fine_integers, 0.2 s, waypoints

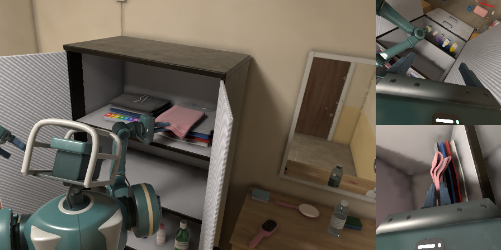R 356 -395 1263, 17 -98 -8, -6 7 -100, 10. L 364 187 1213, 11 -62 -78, 61 66 -44, 110. Camera -732 6 1799, 83 -38 -41, -38 -92 8
35602,-39482,126293,-2475,22368,-20742,961,36365,18714,121264,8304,25717,-8427,11000

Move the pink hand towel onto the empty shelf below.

34532,-37778,126967,-2595,21939,-20780,529,36356,18740,121261,8301,25713,-8428,11000
